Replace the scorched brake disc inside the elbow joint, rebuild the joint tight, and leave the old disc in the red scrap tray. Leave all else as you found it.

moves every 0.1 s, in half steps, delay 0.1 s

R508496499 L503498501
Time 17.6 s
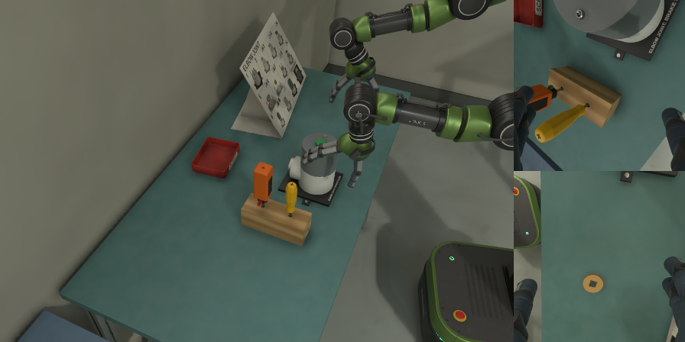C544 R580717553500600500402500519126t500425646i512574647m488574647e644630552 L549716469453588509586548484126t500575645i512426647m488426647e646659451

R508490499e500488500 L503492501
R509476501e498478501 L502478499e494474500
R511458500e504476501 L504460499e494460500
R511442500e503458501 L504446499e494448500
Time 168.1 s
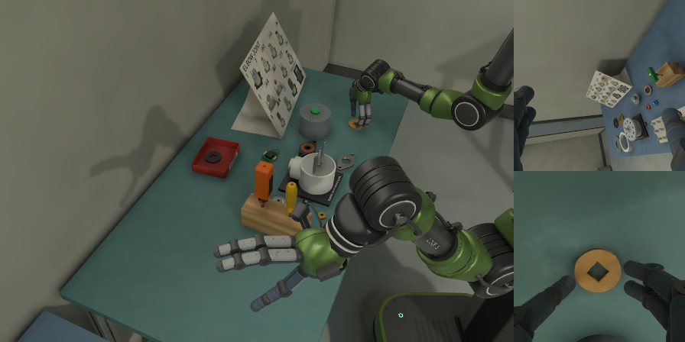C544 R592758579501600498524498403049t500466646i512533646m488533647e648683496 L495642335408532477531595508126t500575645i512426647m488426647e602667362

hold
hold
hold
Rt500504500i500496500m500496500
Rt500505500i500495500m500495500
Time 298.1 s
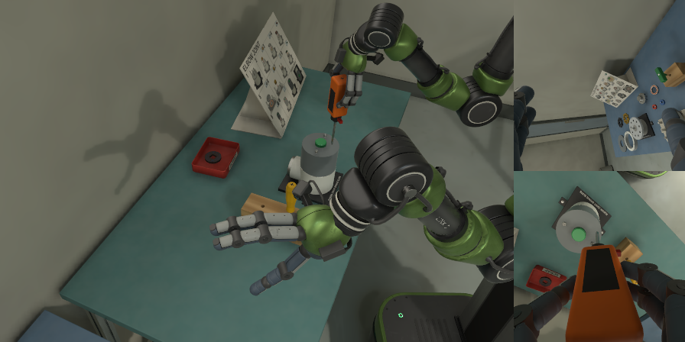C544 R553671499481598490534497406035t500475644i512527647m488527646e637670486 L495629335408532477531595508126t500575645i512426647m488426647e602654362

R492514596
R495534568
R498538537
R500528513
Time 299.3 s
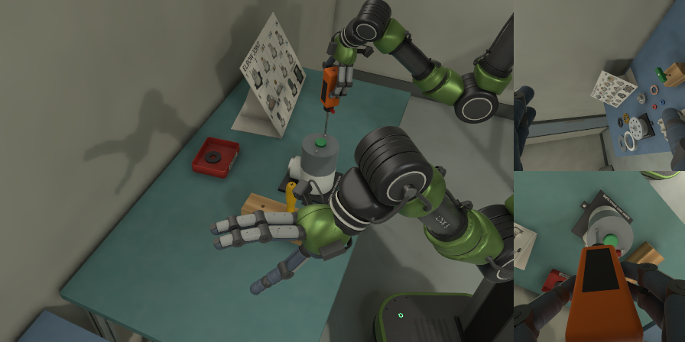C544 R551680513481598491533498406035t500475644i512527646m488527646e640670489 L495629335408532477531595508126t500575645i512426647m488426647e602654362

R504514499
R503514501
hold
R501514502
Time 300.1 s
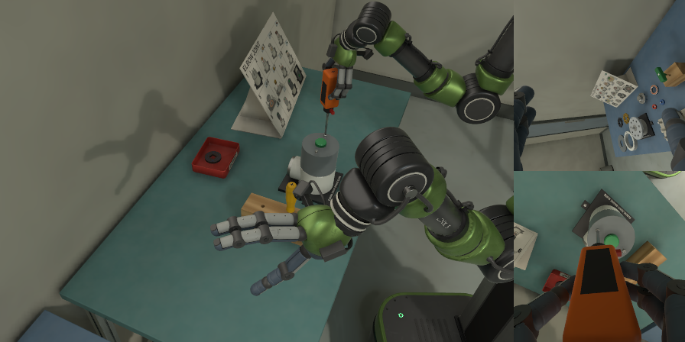C544 R551680512481598492533499406035t500475644i512527646m488527646e640670488 L495629335408532477531595508126t500575645i512426647m488426647e602654362

hold
hold
R503514501
hold
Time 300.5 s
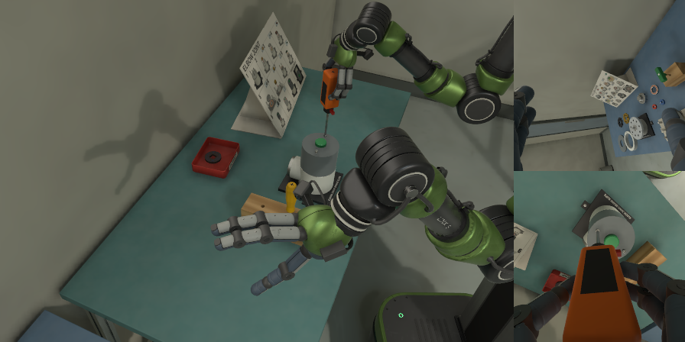C544 R551680512481598492533499406035t500475644i512527646m488527646e640670488 L495629335408532477531595508126t500575645i512426647m488426647e602654362

hold
R504514501
hold
R504514501
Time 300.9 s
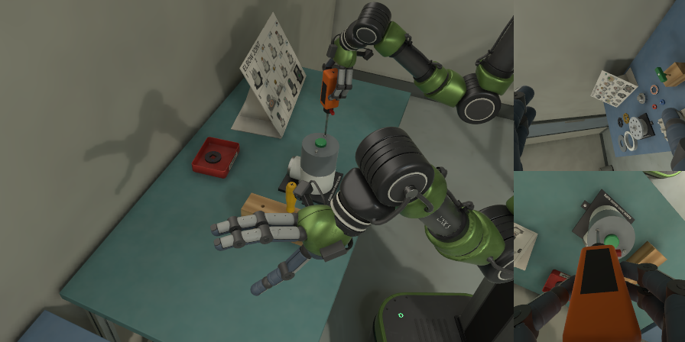C544 R551680512481598492533499406035t500475644i512527646m488527646e641670488 L495629335408532477531595508126t500575645i512426647m488426647e602654362

hold
R503514501
hold
R503514501
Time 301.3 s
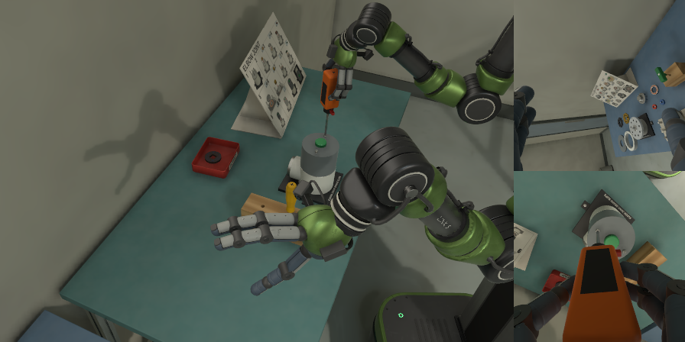C544 R551680512481598492533499406035t500475644i512527646m488527646e641670488 L495629335408532477531595508126t500575645i512426647m488426647e602654362

hold
hold
R504514501
hold
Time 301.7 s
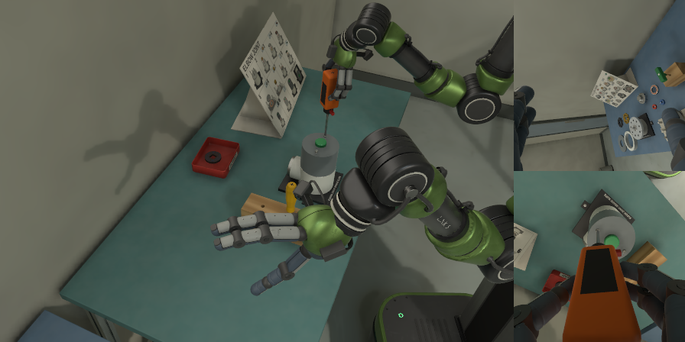C544 R551681512481598492533499406035t500475644i512527646m488527646e641670488 L495629335408532477531595508126t500575645i512426647m488426647e602654362

hold
hold
hold
hold
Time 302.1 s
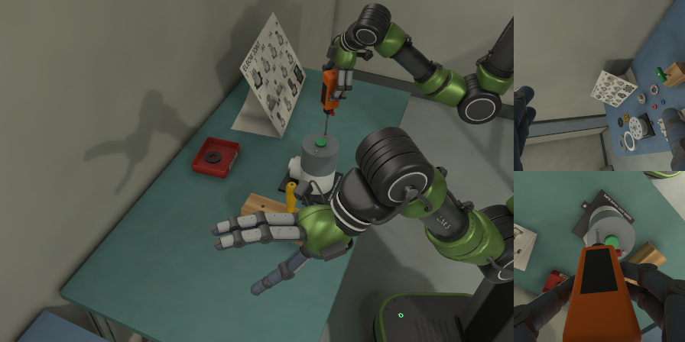C544 R551681512481598492533499406035t500475644i512526646m488527646e641670488 L495629335408532477531595508126t500575645i512426647m488426647e602654362

hold
hold
hold
hold
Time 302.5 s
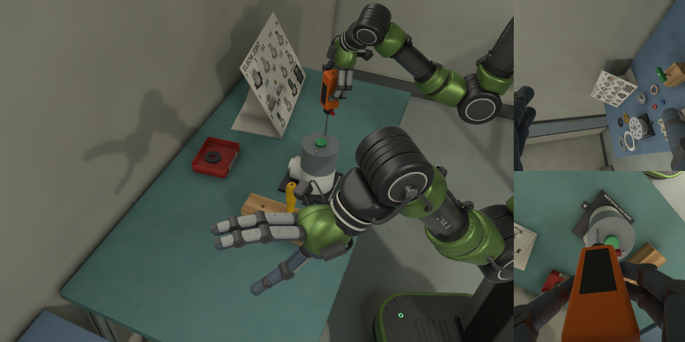C544 R551681512481598492534499406035t500474644i512526646m488527646e641670488 L495629335408532477531595508126t500575645i512426647m488426647e602654362

hold
hold
hold
hold
hold
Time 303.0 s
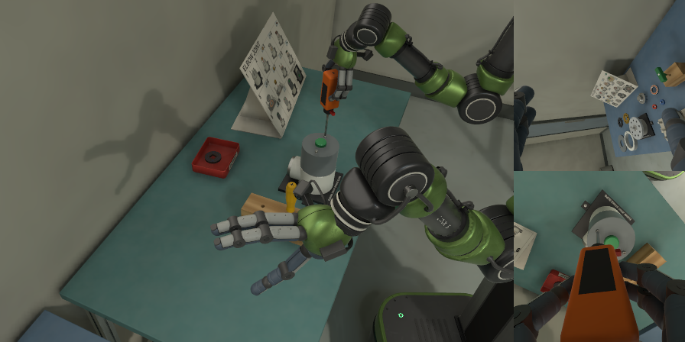C544 R551681512481598492535499406035t500474644i512526646m488527646e641670488 L495629335408532477531595508126t500575645i512426647m488426647e602654362

R503512501
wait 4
R503496501
R502478499
R500454494
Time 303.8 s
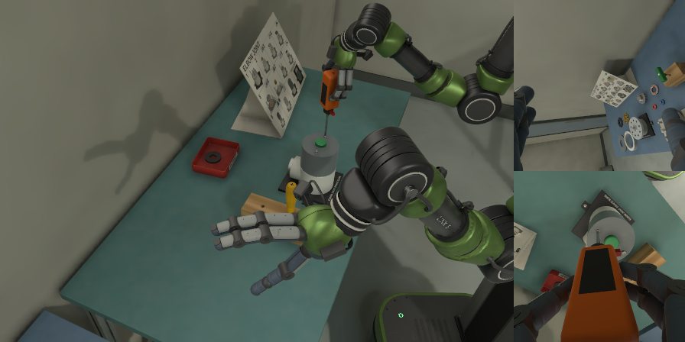C544 R551681512482598491535498406035t500474645i512526646m488526646e641670488 L495629335408532477531595508126t500575645i512426647m488426647e602654362

R496432482
R481424454t500539480i500470488m500470489
R472432423
R469488409
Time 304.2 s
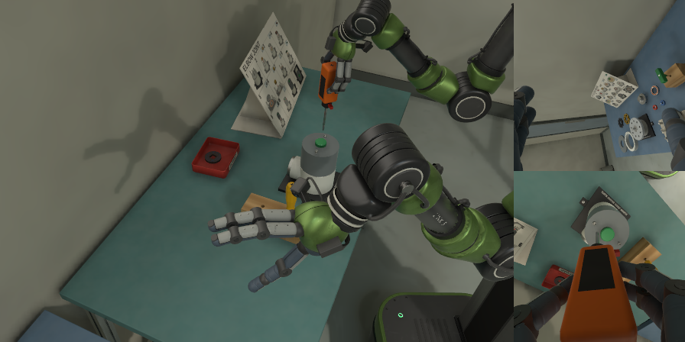C544 R548671506481598492534498406035t500474645i512526646m488526646e633669488 L495629336408532477531595508126t500575645i512426647m488426647e602654362

R466518417
R473532444
R485534469
R496524489
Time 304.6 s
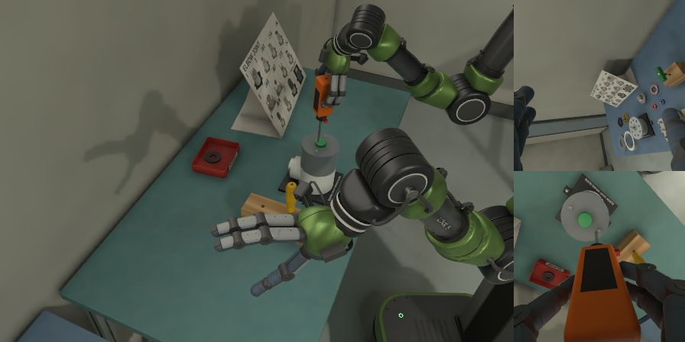C544 R543676494482598492533498406035t500474645i512526647m488526646e631668485 L494629335408532477531595508126t500575645i512426647m488426647e602654362

hold
hold
Ri500469487m500469487
hold
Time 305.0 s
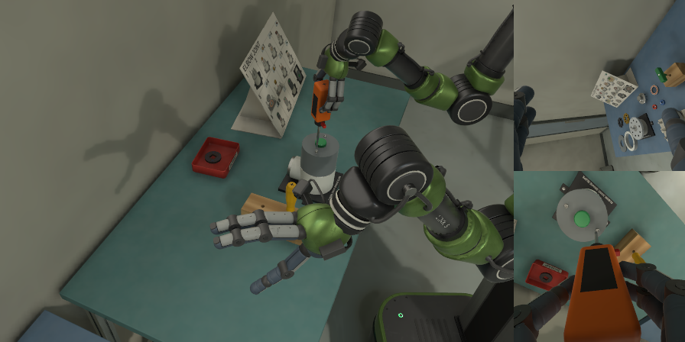C544 R543677494481598491533498406035t500474645i512526647m488526646e632668485 L495629335408532477531595508126t500575645i512426647m488426647e602654362

hold
hold
R503506501498502501500
R504514501
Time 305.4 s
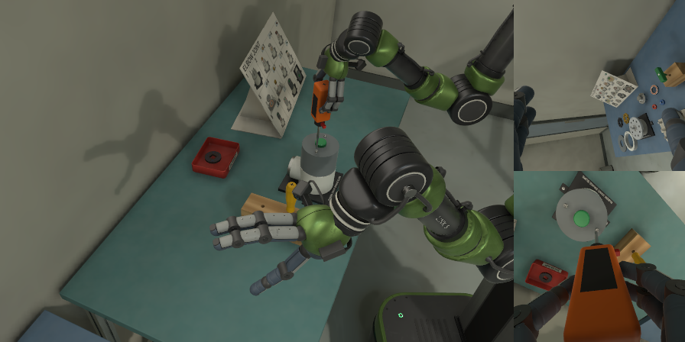C544 R543677494481598491533498406035t500474645i512526647m488526646e632669485 L495629335408532477531595508126t500575645i512426647m488426647e602654362

R504522501498502501500
R504522501
hold
R503516501
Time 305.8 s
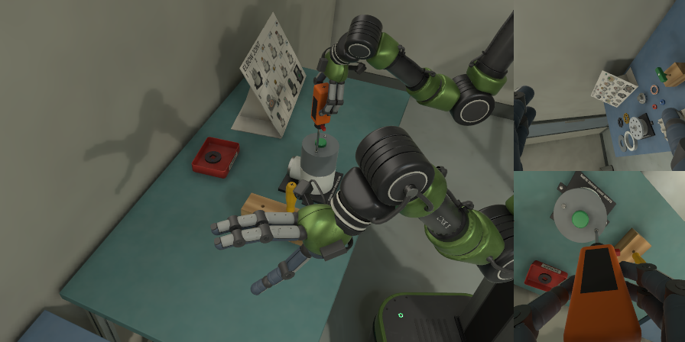C544 R543680494480598491532497405035t500474644i512526646m488527646e634669485 L495629335408532477530595508126t500575645i512426647m488426647e602654362

hold
Rt500537481i500468487
hold
hold
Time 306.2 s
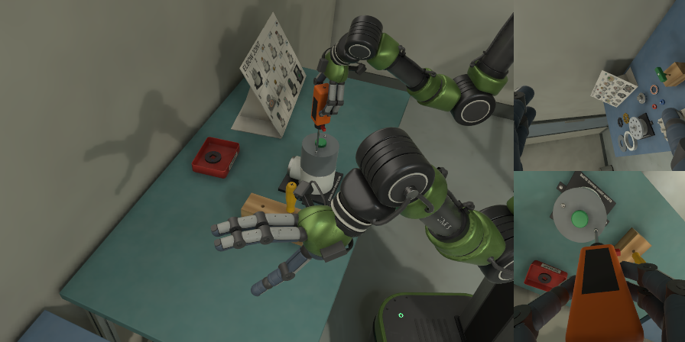C544 R543680494480598491532497405035t500475644i512527646m488527646e634669485 L495629335408532477531595508126t500575645i512426647m488426647e602654362

hold
hold
R503514501
R503514501
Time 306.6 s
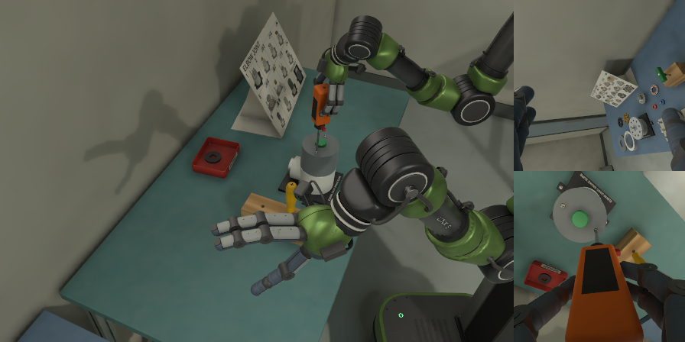C544 R543680494480598490532497405035t500475644i512527646m488527646e634669485 L495629335408532477531595508126t500575645i512426647m488426647e602654362

hold
hold
hold
hold
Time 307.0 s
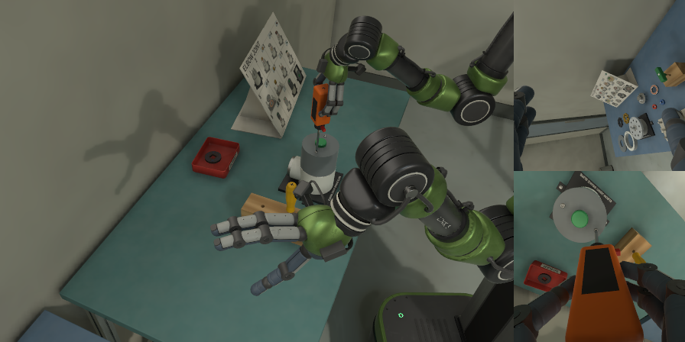C544 R543680494480598491532497405035t500475644i512527646m488527646e634669485 L495629335408532477531595508126t500575645i512426647m488426647e602654362

R503514503
hold
Rt500536482
R503514501
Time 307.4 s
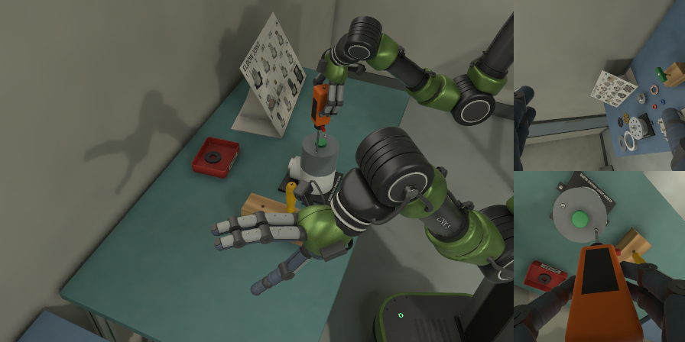C544 R543680494480598490532497405035t500475644i512527646m488527646e634669485 L495629335408532477531595508126t500575645i512426647m488426647e602654362

hold
hold
hold
hold
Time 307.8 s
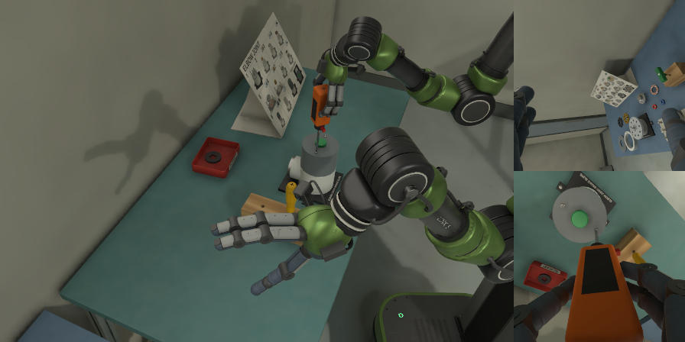C544 R543680494480598491532497405035t500475644i512527646m488527646e634669485 L495629335408532477531595508126t500575645i512426647m488426647e602654362

hold
R505514502
hold
hold
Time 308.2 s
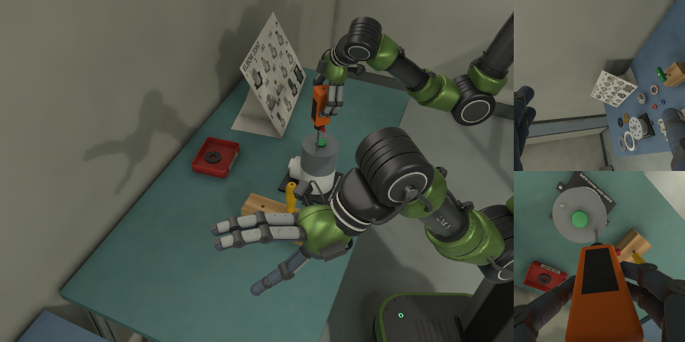C544 R543681494480598491532497405035t500475644i512526646m488527646e634669485 L495629335408532477531595508126t500575645i512426647m488426647e602654362

hold
hold
hold
hold
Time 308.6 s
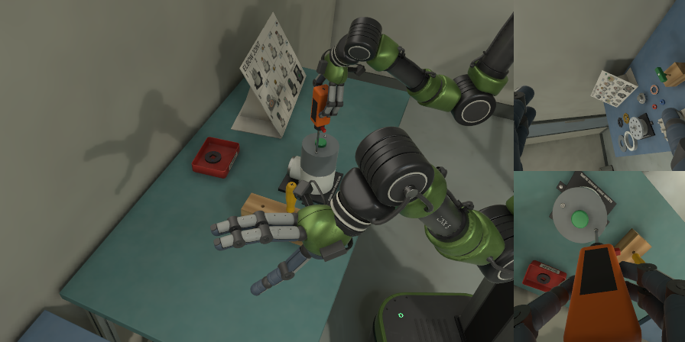C544 R543681494481598490534497406035t500474644i512526646m488527646e634669485 L495629335408532477531595508126t500575645i512426647m488426647e602654362

hold
hold
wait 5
R503492501
R501472502499506498500
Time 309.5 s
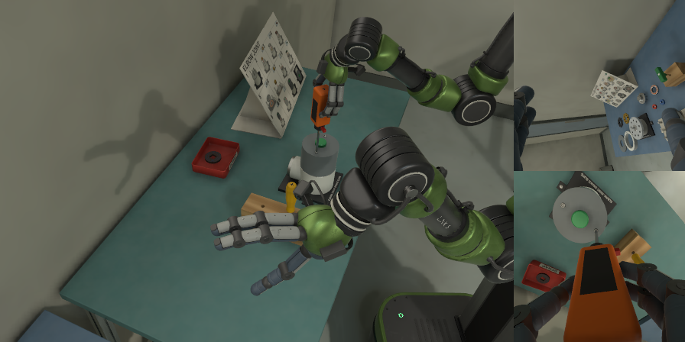C544 R543681494481598490534497406035t500474644i512526646m488527646e634669485 L495629335408532477531595508126t500575645i512426647m488426647e602654362

R491442505499512498500
R473418508501518502500
R439412514501528504500t500538480i500469487m500469487
R409428514501534504500
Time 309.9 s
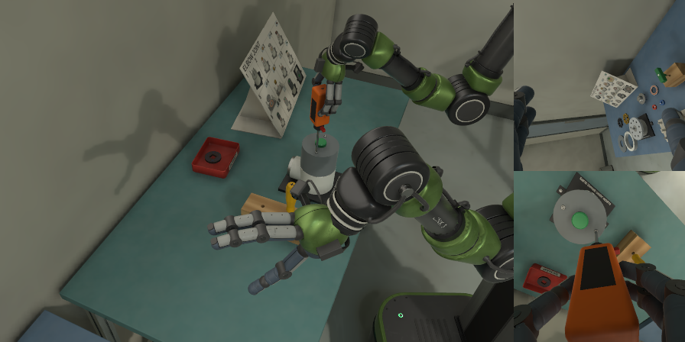C544 R539674495481598491529497404035t500475644i512526647m488527647e625666485 L494629336408532477531595508126t500575645i512426647m488426647e601654362

R389496506500540500500
R380530497500542500500
R387554477500544500500
R402566457500544500500
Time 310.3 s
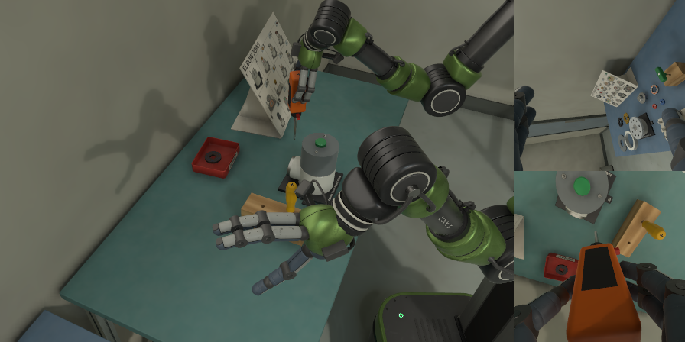C544 R521673495480598496506497400035t500475644i512526647m488527647e607658483 L495629335408532477531595508126t500575645i512426647m488426647e602654362

R425574434501544502500
R446576415501542502500
R467576402501542502500
R479574395501540502500
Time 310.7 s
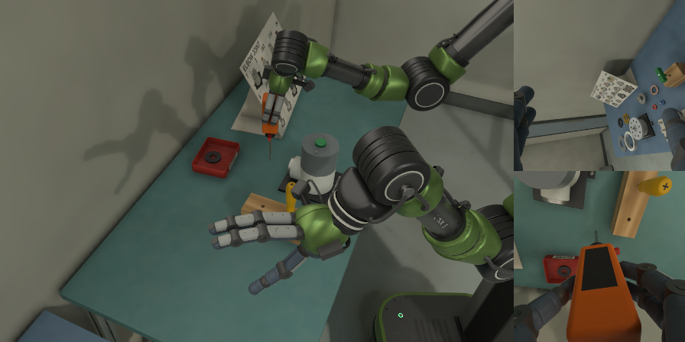C544 R507686485480598501480497402035t500475644i512526647m488527647e598651477 L494629335408532477531595508126t500575645i512426647m488426647e602654362

R489572400500536500500
R495566410500530500500
R500558436498520501500
R504546463498512501500
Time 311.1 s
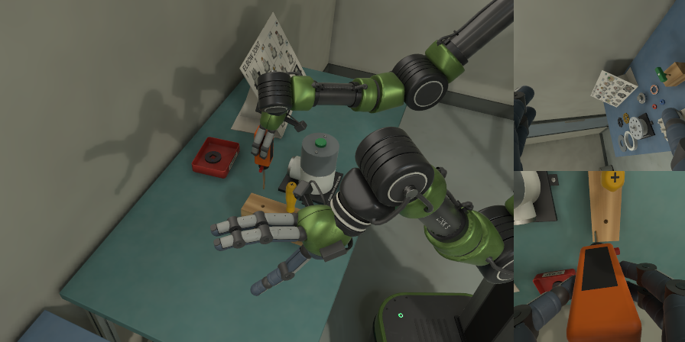C544 R504698468480598506460498408035t500475644i512526647m488527647e592644469 L495629335408532477531595508126t500575645i512426647m488426647e602654362

R505528485
hold
hold
hold
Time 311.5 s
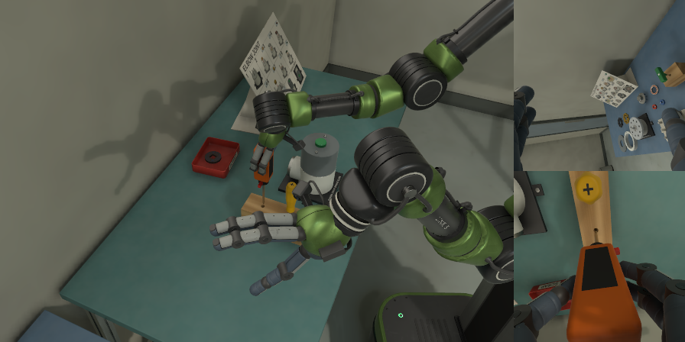C544 R504704464480598506456497410035t500475644i512526647m488527647e592644468 L495629335408532477531595508126t500575645i512426647m488426647e602654362

hold
R501510504499502503500
R501522504499506503500
R504534505
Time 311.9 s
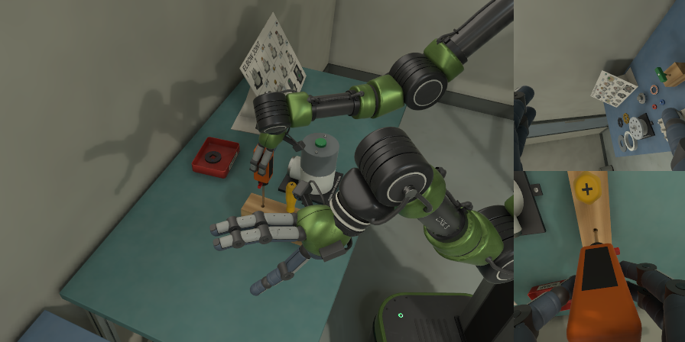C544 R504706464480598506455496411035t500475644i512526647m488527647e592644468 L495629335408532477531595508126t500575645i512426647m488426647e602654362

R503538503
R503550503
R503558501
R503558501
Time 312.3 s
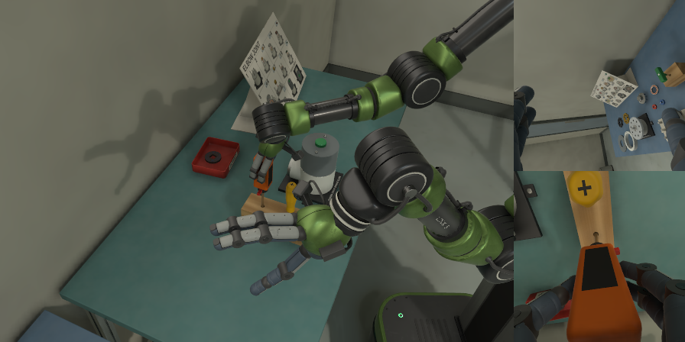C544 R504714465480598506454496411035t500475644i512526647m488527647e590642468 L495629335408532477531595508126t500575645i512426647m488426647e602654362

R504548501
R505530502
hold
R505500502
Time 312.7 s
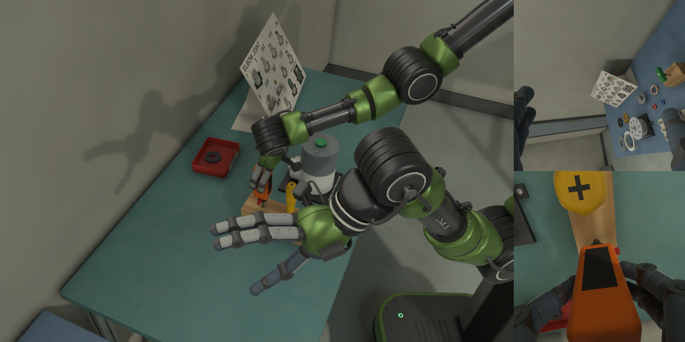C544 R504721465480598506454496411035t500475644i512526647m488527647e587639467 L495629335408532477531595508126t500575645i512426647m488426647e602654362

hold
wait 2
R503498501t500529487i500475491m500476491
Rt500510497i500491498m500491498
Rt500499500i500501500m500501500
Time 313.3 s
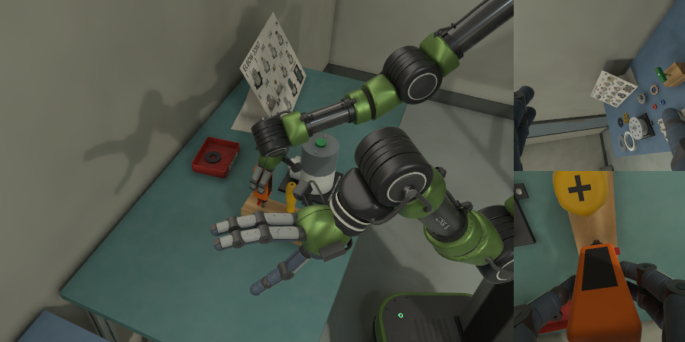C544 R504722465480598506454496411036t500474644i512527647m488528647e587638467 L495629335408532477531595508126t500575645i512426647m488426647e602654362

Rt500498500i500502500m500502500
Rt500497500i500503500m500503500
R505496502t500497500i500504500m500504500
Rt500489501i500510500m500509500
Ri500508500m500507500
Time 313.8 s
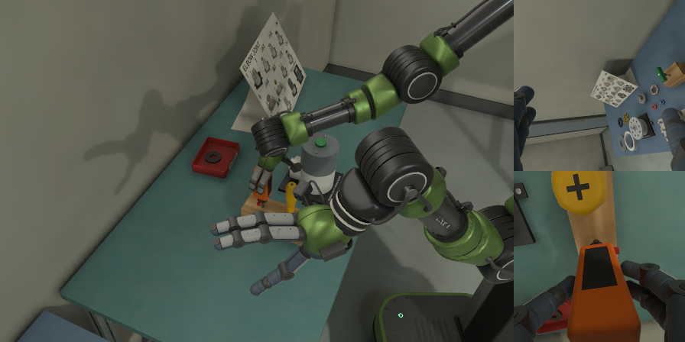C544 R504721465480598506454496411044t500470645i512531647m488532647e587639467 L495629335408532477531595508126t500575645i512426647m488426647e602654362

hold
hold
R505494502
R505478502
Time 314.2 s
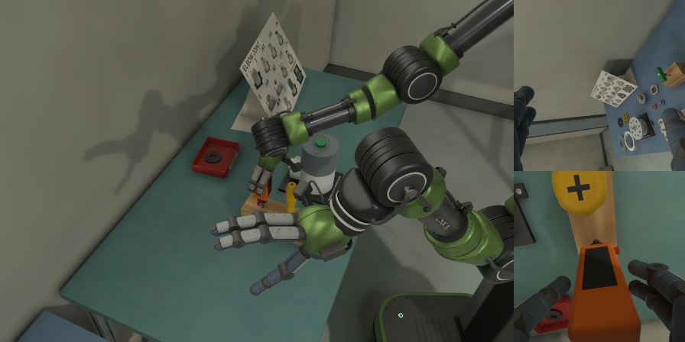C544 R504721465480598506454496411060t500461646i512538647m488538647e587639467 L495629335408532477531595508126t500575645i512426647m488426647e602654362

R505458502
R505436502
R503420501
R503412501
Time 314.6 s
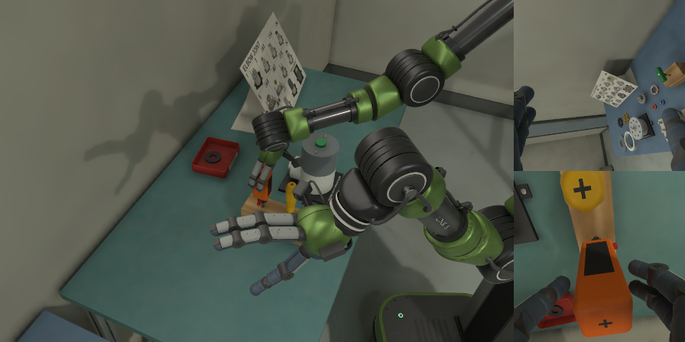C544 R504714465479598506454496411060t500461646i512538647m488538647e591643468 L495629335408532477531595508126t500575645i512426647m488426647e602654362

R503412501
R503432501
R505456502
R503478503
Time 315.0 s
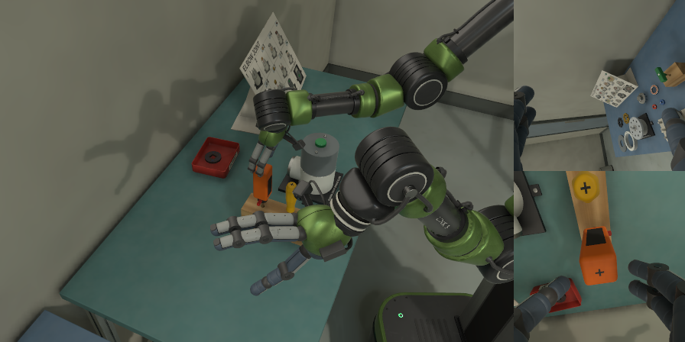C544 R504701464479598506454496411060t500461646i512538647m488538647e592644468 L495629335408532477531595508126t500575645i512426647m488426647e602654362

hold
hold
hold
hold
